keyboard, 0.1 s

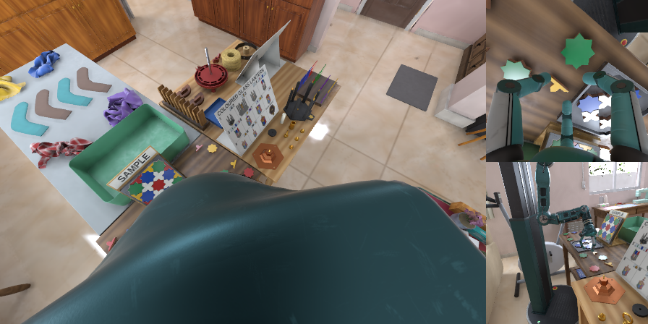R -118 794 197, -1 100 -1, -57 -1 -82, 59, tips 0 -38 152, 33 19 152, -33 19 152. Base. Camera 850, 0 91 41, 100 0 0

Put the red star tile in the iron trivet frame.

> d18 w13 e7
